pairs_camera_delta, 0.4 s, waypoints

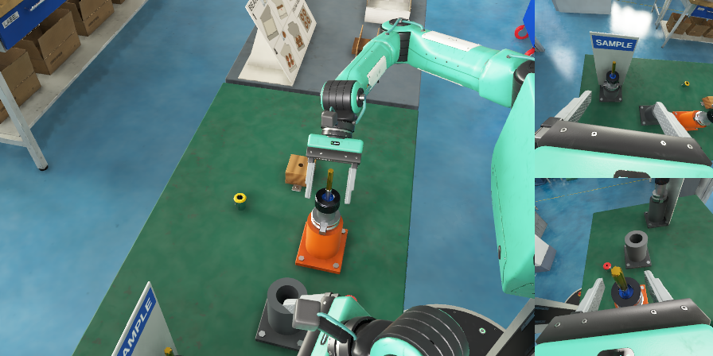R 126 36 975, -15 99 -5, -98 -14 16, 70. L 10 214 596, -64 23 74, 43 -69 59, 110. Base. Camera 943, -2 -68 -73

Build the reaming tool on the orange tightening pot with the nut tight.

R: position x=+2 y=+24 z=+25 rotation rx=-0.1 ry=-3.6 rz=-4.2 | L: position x=+1 y=-1 z=+1 rotation rx=+0.0 ry=+0.0 rz=+0.1 | base forward=+1 left=+0 turn_left=+0.1
